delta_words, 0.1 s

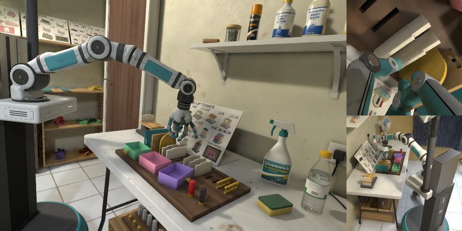R 47 296 933, -10 98 14, -60 -17 78, 20, tips 0 -19 146, -20 7 93, 11 15 147, -11 15 147, -98 -32 140. Base. Camera 1153, 2 20 98, 100 -10 0

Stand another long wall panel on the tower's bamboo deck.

R right 5 down 23 near 11 ccw 1 tipleft 1 close 1t500500500i500500501m500500500r500501500l500500500 B500500500
